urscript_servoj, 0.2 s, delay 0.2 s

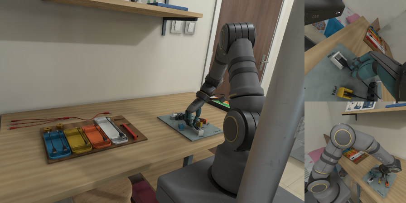R joints 23 30 -16 103 37 71 -139, 386 -152 29, -3 -8 -100, 15 98 -8, 2, tips 12 32 104, 20 46 105, 6 46 105. Torso joints 473. Base. Camera -179 476 409, 77 -54 -33, -55 -83 9
servoj([0.4077, 0.5155, -0.2769, 1.8037, 0.6496, 1.2457, -2.4219])
rq_move(249)
set_thumb([0.012, 0.032, 0.104])
set_index([0.020, 0.046, 0.105])
set_middle([0.006, 0.046, 0.105])
set_torso([0.473])
set_base([0.000, 0.000, 0.0000])

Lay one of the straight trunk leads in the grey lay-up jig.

rq_move(225)
set_thumb([0.012, 0.028, 0.104])
set_index([0.020, 0.051, 0.105])
set_middle([0.006, 0.051, 0.105])
set_base([0.000, 0.000, -0.0001])
